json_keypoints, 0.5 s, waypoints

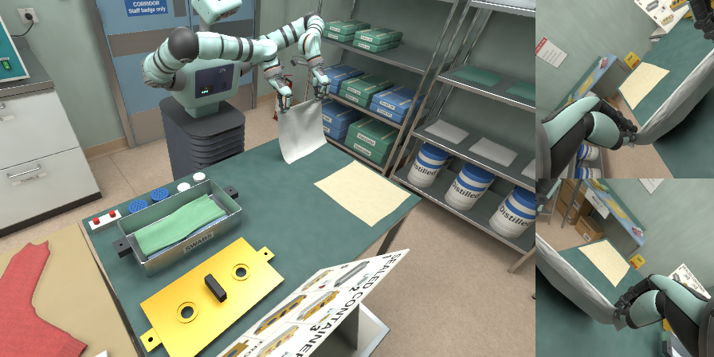R 497 62 1038, 2 0 -100, 100 -1 2, 0, tips 13 35 103, 19 45 105, 4 44 104. L 498 256 1038, 2 0 -100, -100 0 -2, 0, tips 11 -34 104, 20 -40 105, 3 -44 105. Base. Camera 1172 -620 1517, -56 52 -65, 64 76 6
{"right": {"points": [494.5, 62.2, 1157.6, 486.9, 62.1, 1037.4, 506.9, 62.0, 1037.8], "thumb": [13.0, 34.9, 103.2], "index": [18.6, 44.6, 105.0], "middle": [3.7, 43.6, 104.1]}, "left": {"points": [495.6, 255.6, 1157.6, 487.7, 255.5, 1037.4, 507.7, 255.5, 1037.8], "thumb": [11.1, -33.5, 104.0], "index": [20.4, -39.6, 104.7], "middle": [3.3, -43.9, 105.2]}, "base": [0.0, 0.0, 0.000]}

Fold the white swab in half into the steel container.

{"right": {"points": [494.4, 56.5, 1215.9, 486.8, 56.3, 1095.7, 506.8, 56.2, 1096.1], "thumb": [14.6, 46.4, 99.0], "index": [16.9, 35.7, 100.9], "middle": [3.8, 40.6, 102.3]}, "left": {"points": [496.1, 250.4, 1216.1, 488.3, 250.6, 1095.9, 508.3, 250.5, 1096.3], "thumb": [14.2, -49.5, 97.9], "index": [16.0, -28.9, 100.1], "middle": [3.8, -38.2, 102.6]}, "base": [0.0, 0.1, 0.000]}
